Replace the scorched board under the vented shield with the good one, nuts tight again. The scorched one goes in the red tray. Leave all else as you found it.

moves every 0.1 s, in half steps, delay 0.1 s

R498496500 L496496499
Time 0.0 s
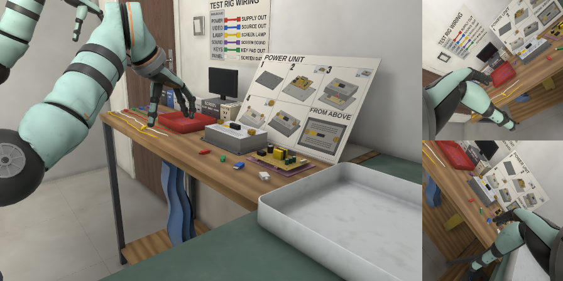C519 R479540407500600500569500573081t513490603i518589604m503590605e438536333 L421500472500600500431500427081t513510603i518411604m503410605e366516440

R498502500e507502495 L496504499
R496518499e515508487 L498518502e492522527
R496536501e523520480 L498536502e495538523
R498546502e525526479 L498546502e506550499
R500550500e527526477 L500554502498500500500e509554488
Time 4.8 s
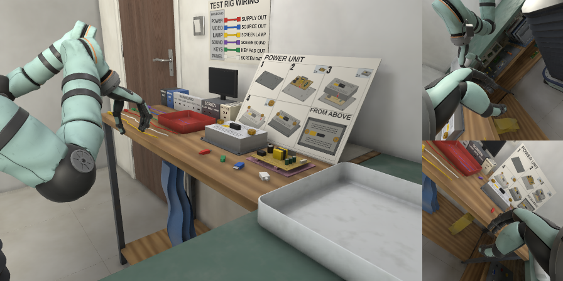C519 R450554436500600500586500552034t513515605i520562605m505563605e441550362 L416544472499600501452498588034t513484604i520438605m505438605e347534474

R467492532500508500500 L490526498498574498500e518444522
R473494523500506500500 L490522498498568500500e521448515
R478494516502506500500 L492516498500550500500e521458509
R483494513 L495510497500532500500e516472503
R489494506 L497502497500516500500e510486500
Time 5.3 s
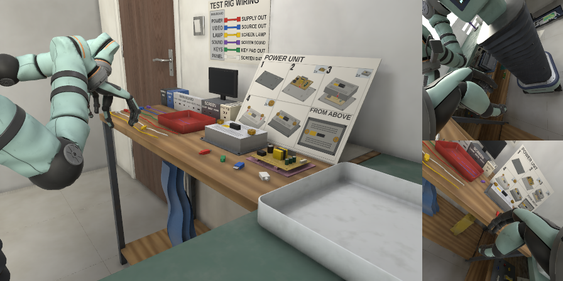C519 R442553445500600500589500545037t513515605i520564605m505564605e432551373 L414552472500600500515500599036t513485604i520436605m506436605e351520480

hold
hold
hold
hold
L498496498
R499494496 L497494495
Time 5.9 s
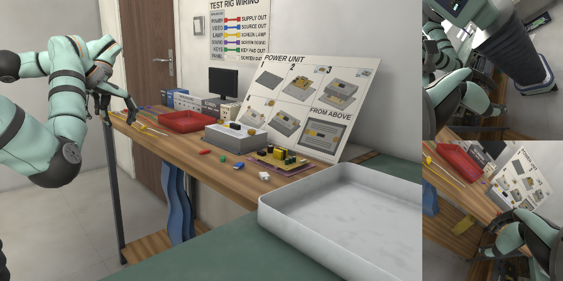C519 R441552446500600501589500545037t513515605i520564605m505564605e431551375 L414553472500600500522500598036t513485604i520436605m506436605e352519480

hold
hold
hold
B502500499
B508498498
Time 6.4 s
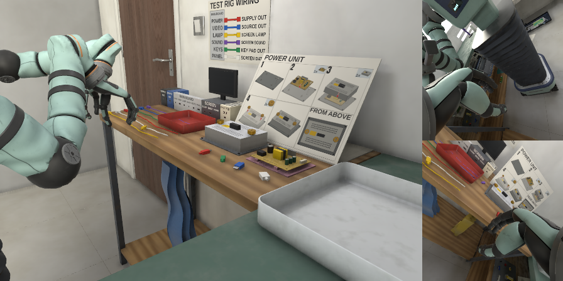C519 R441552445500600501589500545037t513515605i520564605m505564605e430551375 L413552471500600500522500598036t513485604i520436605m506436605e351519480

B517496495
B526494492
B534492490
B542490488
B548489486
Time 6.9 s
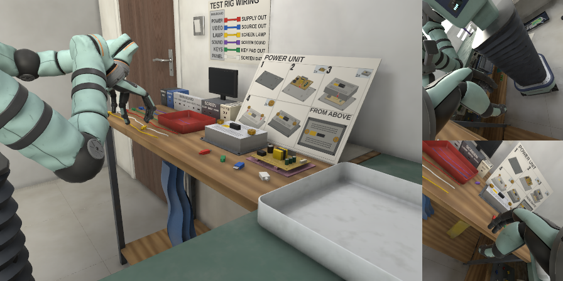C519 R454552450500600500590500543037t513515605i520564605m505564605e441551379 L427552477500600500524500597036t513485604i520436605m506436605e364519486

B553488485
L498496498 B557487483
B559486482
B560486482
B560486483
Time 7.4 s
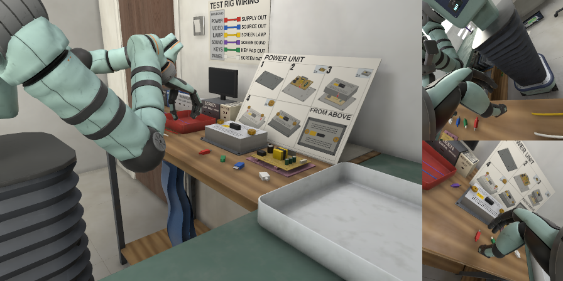C519 R486552460500600500593500537037t513515605i520564605m505564605e466551390 L461552489500600500530500595036t513485604i520436605m506436605e397518502

B559486483
B556487484
B552488485
B546489486
B539491488
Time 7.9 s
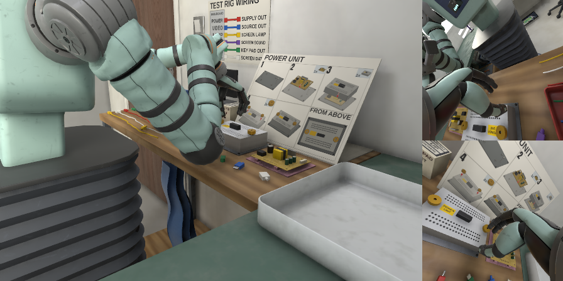C519 R515552468500600500595500531037t513515605i520564605m505564605e494551399 L492552498499600500536500593036t513485604i520436605m506436605e432519516

B531493491
B523495493
B515497496
hold
hold
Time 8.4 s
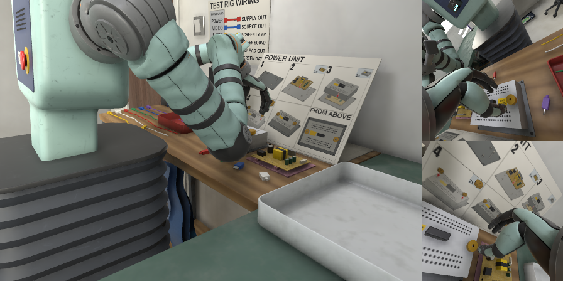C519 R532552471500600501596500528037t513515605i520564605m505564605e508552403 L510552502499600500539500592036t513485604i520436605m506436605e450519522

hold
hold
hold
hold
hold
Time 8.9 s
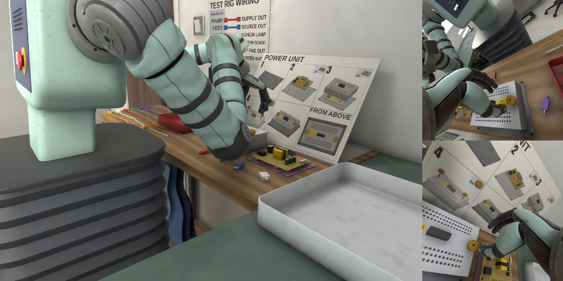C519 R532552471500600501596500528037t513515605i520564605m505564605e509551403 L509552501500600500539500592036t513485604i520436605m506436605e450519522

hold
hold
R497506497500508500500 L497504497500510500500
R495518497500518500500 L495516495500522500500e511488494
R493528494500526500500 L493526492500534500500e516482493
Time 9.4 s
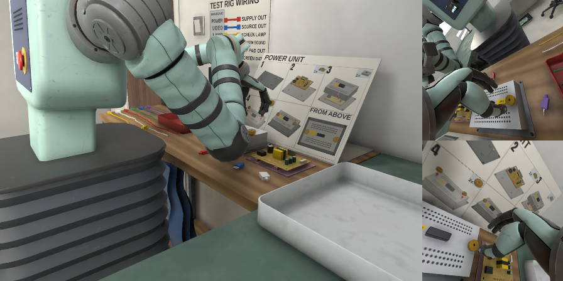C519 R532554471500600500597500524037t513515605i520564605m505564605e508552404 L509553501499600500544500590036t513485604i520436605m506436605e451518521

R491534492498530500500 L491532494500540498500e519486488
R491536494500524500500 L493534494500534498500e515494487
R495534497500514498500 L495534497500522500500
R498528498500506498500 L495530497500510500500
R498520498500502500500 L497522497
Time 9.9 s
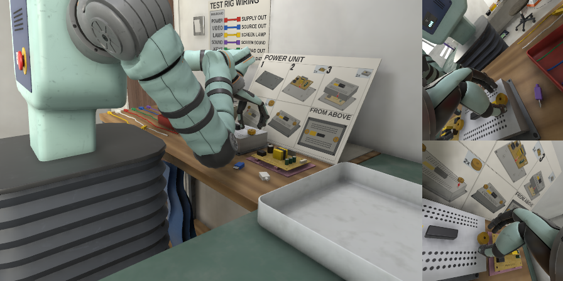C519 R530564470501600500600499504037t513515605i520564605m505564605e502555404 L508563500500600500567500574036t513485604i520436605m506436605e454516519

R498510498 L498512498
hold
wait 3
R498496500
R498496502
hold
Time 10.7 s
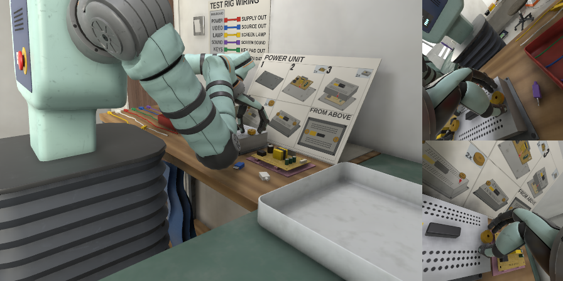C519 R530566470500600500600500504037t513515605i520564605m505564605e503555402 L508566500500600500567500574036t513485604i520436605m506436605e454519518

hold
hold
Rt500506500i500496500m500495500 Lt500495500i500504500m500505500
hold
Ri500496500m500495500 Lt500495500i500504500
Rt500505500i500496500m500495500 Lt500496500i500504500m500505500
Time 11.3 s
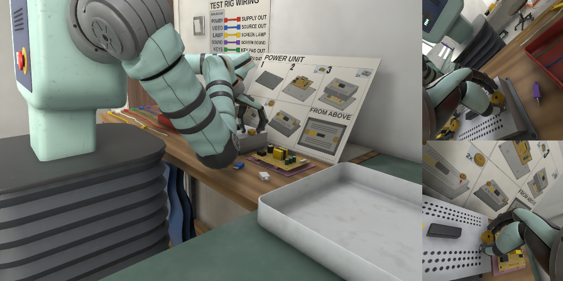C519 R530566470500600500600500504028t513519605i520561605m505560605e503555402 L508566500500600500567500574029t513481604i520440605m505440605e454519518

R500496498500498500500t500505500i500496500m500495500 Lt500496500i500504500m500505500
Ri500496500m500495500 Lt500496500i500504500m500505500
Rt500504500i500496500m500495500 L498498498500498500500t500501500i500504500m500505500
R497498497500498500500t500499500i500496500m500500499 L498498498500496500500i500504500m500505500
R497498497500494500500t500501499i501500500m500499499 L498496500500494500500i500504500m500499500
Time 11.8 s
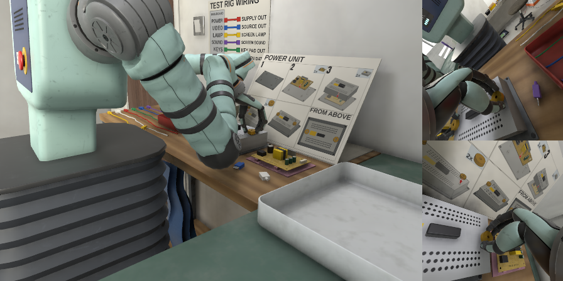C519 R530566470500600500600500505020t513523605i520556605m505555606e503555402 L508566500500600500566500575021t513479605i520445605m506446605e454519518

R498498500500488500500t500508498i500497499m500496498 L498496500500488500500i500504500m500499500
R498496500500470500500t501515496i499494498m500492498e558476468 L498498500500470500500t500498500i501500500m500502499
R498496500500448500500t501513496 L498498500500448500500t500492498i500503499m500506498
R498498500500420502500t501514496i499493498 L498498500500420500500t501486497i499505498m499509497
R498498500499396504500t502515495i499492498m499492497 L498498500500398500500t501482495i498508497m499511496
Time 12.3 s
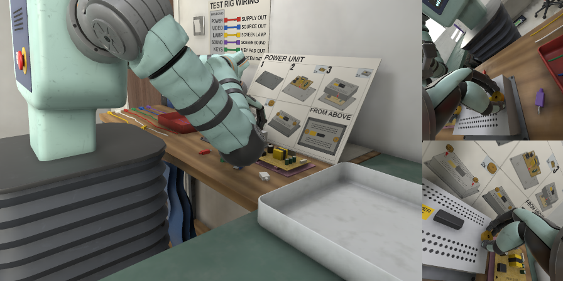C519 R530566470501600500593499535017t513525604i520556605m506554605e515551395 L508566500500600500540500592019t513478604i521447605m506447605e450521520

R498498500500386502500t502517495m499491496 L498498500500388498500m499510496
R496498499502384502500 L498498500500386498500t502483495e411550524
R496498499502384502500e535456450 L496498501500386498500
R496498499502384502500t503516495 L496498501498386498500
R496498499502386502500e520468504 L496498501498386498500e440532501
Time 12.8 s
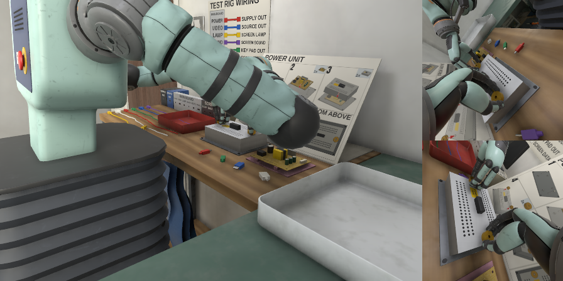C519 R530566470501600499513501599016t512526604i520556605m504555605e533534376 L508566500499600501439499579017t513477604i520448605m505447605e427533529

R498498500500386502500 L496498499500386500500
R496498499500386502500 L494498499500386500500e482534478
R496498499500386502500 L494498499500388498500
R494498499500386500500 L497498497500386498500
R494498499500386500500 L497498497502384498500e545552426
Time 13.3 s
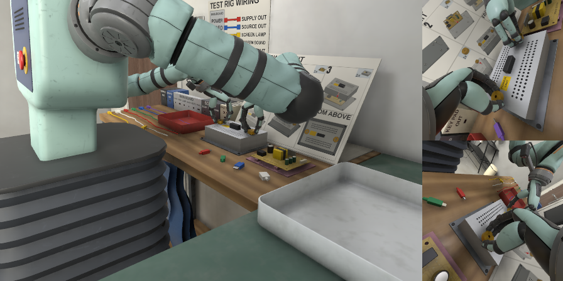C519 R531566470500600500418500558016t512526604i520555605m504554605e537526386 L508566500499600499401499483017t513476604i520447605m505447605e419542525

R494498499500386500500 L497498497502386500500
R494498499498390500500 L497496497502390500500
R497498497498410498500 L495496495504410501500
R497498497498436498500 L495498495504436501500t499485495i499509497m500510496
R497498497498464498500t503519493 L495498495504464501500
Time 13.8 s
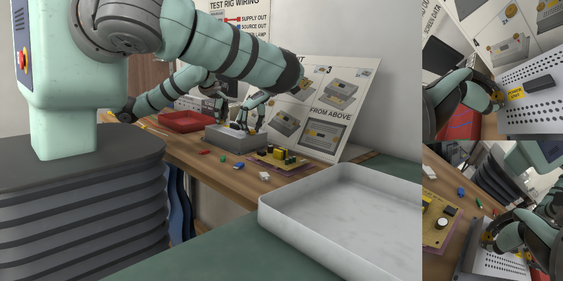C519 R530566470499600501406500466017t513524605i520554605m504553604e533517410 L508566501501600499458499409017t514476604i520447605m505447605e432556497

hold
L497498495
Rt502518494
Rt501514496i499495498m500495498 Lt500489497i498507498m500508497
Rt500505499i500498500m500498500 Lt500496499i499502499m500503499
Rt500499500i500501500m500501500 L497496495500502502500t500501500i500499500m500499500
R497498495498506500500t500499500i500501500 L497496495500508502500t500501500i500499500m500499500
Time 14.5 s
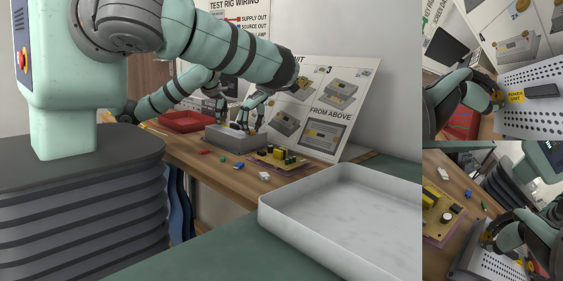C519 R530566470500600500410500457018t513524605i520555605m504553605e532515414 L508566501500600500467500405018t514476604i521446605m505446606e435557490

R497498497500516500500t500499500i500502500m500502500 L497498497500516502500t500502500i500499500m500499500
R498498498500536498500t500499500i500503500m500503500 L498498498500536500500t500503500i500498500m500499500
R498498498500558498500t500496500i500505500m500506500 L498498498500558500500t500506500i500495500m500494499e468474600
R498498498500584500500t501495499 L498498500500584500500t499504500i499495500m500494499
R498498498500604500500m501504500e517544414 L498496500498604502500
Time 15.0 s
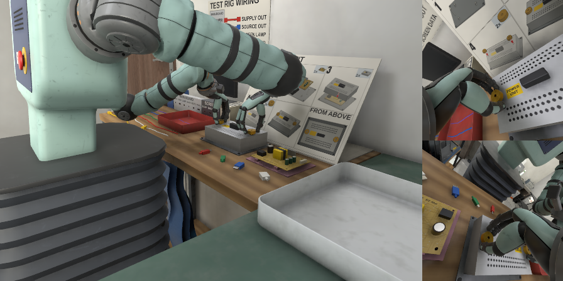C519 R530566470501600500400500491026t512519605i520559605m504558605e534518408 L508566500500600501436501423027t514481604i521442605m505441606e430555502

R498498498500612500500t500498500 L498496500498612502500m500498500
R498496498502614500500t499500500m501502500 L498496500498614502500
R500496498502614500500 L498494500496614499500m500501500e468454552
R498498498502614500500t500501500 L498494502496614499500
R498498498502614500500e492522441 L500496502498614500500e514464521
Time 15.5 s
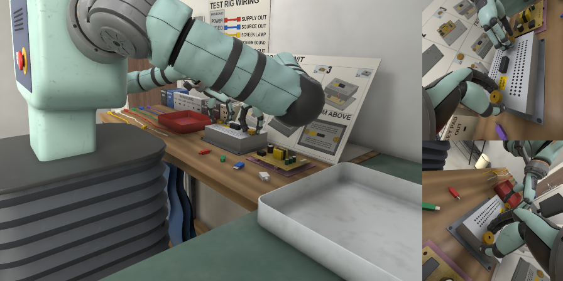C519 R530566470501600498444502583032t512517604i520561605m506561605e537527383 L508566500499600501402499518031t513482604i520439605m505438605e418539528

R498496500504612501500 L502496502496612499500
R498496500502612498500 L500496500496612501500
R496496499502614498500e476538517 L500494500498614500500
R498496502502614498500 L500494498498614500500
R498496502500614498500 L498496498500614502500
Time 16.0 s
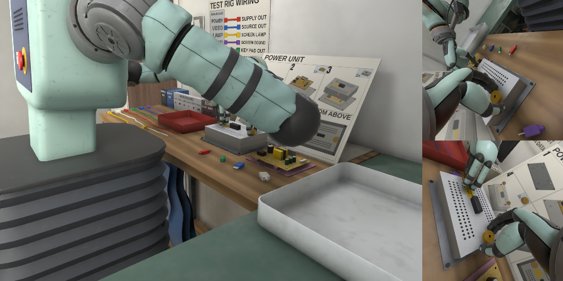C519 R530566470499600499546501589031t513517604i520561605m506561605e534534376 L508566500500600501469500595031t513482604i520439605m505439605e429530530

R498494500501616496500 L498496498500614502500
R498494500501612496500e417566590 L500494498500610500500
R498494500499590496500 L500494498500592500500
R496496499499564496500 L498494498502566500500
R496496499499536496500 L498496498502536500500
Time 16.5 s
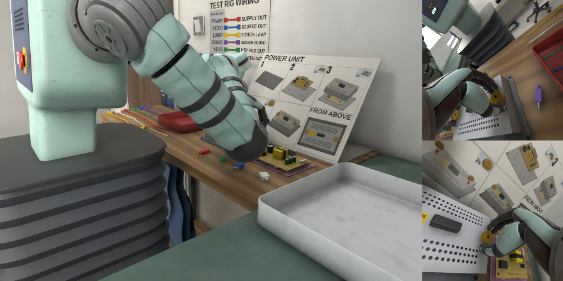C519 R530566470499600501599501514031t513517604i520561605m506561605e516549396 L508566500500600499560500580031t513482604i520439605m505439605e451519520

L498496498
hold
R498498500
Rt500502500i500498500m500498500 Lt500498500i500503500m500503500
Rt500505500i500496500m500496500 Lt500496500i500505500m500505500
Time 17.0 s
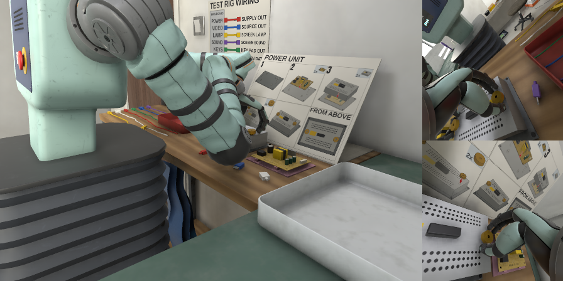C519 R530566470500600500600500504031t513517604i520561605m506561605e509553401 L508566500500600500567500574031t513482604i520439605m505439605e454517518

hold
Rt500504500i500496500m500496500 Lt500497500i500505500m500505500
Rt500504500i500496500m500496500 Lt500497500i500505500m500505500
R498496500500498500500i500496500m500496500 Lt500502500i500505500m500505500
Rt500501500i500501500m500496500 L497498497500498500500i500505500m500503500
